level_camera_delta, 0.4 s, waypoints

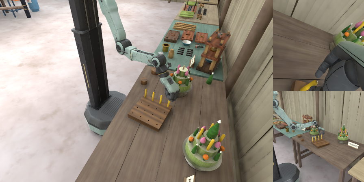R 242 725 759, 0 100 0, 63 0 -77, 11, tips 20 35 148, 21 77 150, 8 52 89, -13 49 80. Base. Camera 847, 2 66 75, 100 -2 0

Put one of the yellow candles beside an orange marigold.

R500508500499501499492t500505500i500495500m500500501r500500500 B500500500
